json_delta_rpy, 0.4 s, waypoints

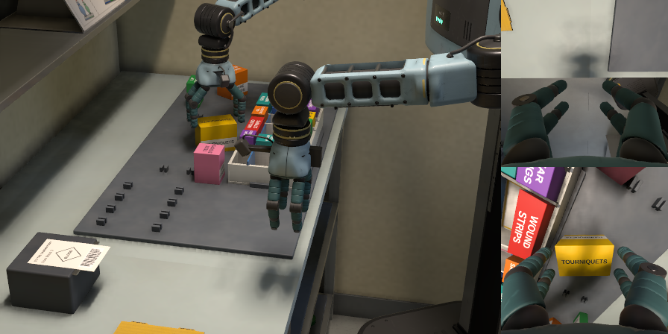R 533 -278 87, 1 0 -100, 100 -2 1, 92, tips 19 -54 131, 19 54 131, -19 54 131, -19 -55 131. L 559 259 135, 0 0 -100, -51 -86 0, 49, tips 19 33 131, 19 -32 131, -19 -32 131, -19 32 131. Base. Camera 992 1365 810, -28 -85 -45, -95 31 0

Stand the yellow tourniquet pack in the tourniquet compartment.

{"right": {"position": {"x": 0.0, "y": 0.2, "z": -4.9}, "rotation": {"roll": 0.0, "pitch": 0.1, "yaw": 0.0}, "grip": 0.80, "thumb": {"thumb_x": 0.0, "thumb_y": 2.4, "thumb_z": 0.0}, "index": {"index_x": 0.0, "index_y": -1.9, "index_z": 0.0}, "middle": {"middle_x": 0.0, "middle_y": -2.3, "middle_z": 0.0}, "ring": {"ring_x": 0.0, "ring_y": 2.0, "ring_z": 0.0}}, "left": {"position": {"x": 0.0, "y": 0.2, "z": -0.1}, "rotation": {"roll": -0.1, "pitch": 0.0, "yaw": 0.0}, "grip": 0.43, "thumb": {"thumb_x": 0.0, "thumb_y": -0.2, "thumb_z": 0.0}, "index": {"index_x": 0.0, "index_y": -0.3, "index_z": 0.0}, "middle": {"middle_x": 0.0, "middle_y": -0.1, "middle_z": 0.0}, "ring": {"ring_x": 0.0, "ring_y": 0.1, "ring_z": 0.1}}, "base": {"forward": 0.1, "left": 0.1, "turn_left": 0.0}}
